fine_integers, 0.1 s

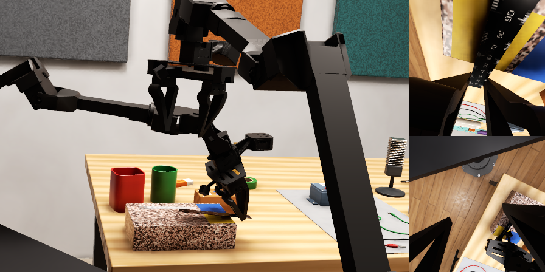R 289 -44 266, -4 -3 -100, 1 100 -3, 66. L 521 -24 60, 37 -29 -89, 61 79 0, 17. Camera -459 -618 451, 80 57 -21, 59 -80 8
28891,-4362,26588,-107,-31000,492,6600,52126,-2351,5984,8614,25356,-2175,1685

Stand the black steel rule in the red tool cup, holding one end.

28880,-4355,26602,-115,-31001,478,6600,51773,-1955,7571,8600,25321,-2199,685
